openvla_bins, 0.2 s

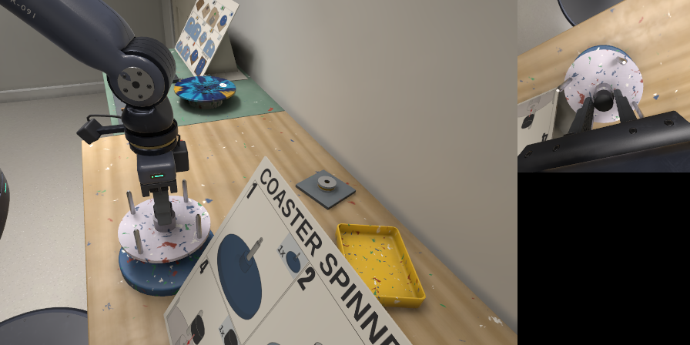R -154 57 546, -6 80 60, -29 -59 76, 37. Base. Camera 496, 6 -80 -60

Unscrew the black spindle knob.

128 128 128 128 128 128 41 128 128 128
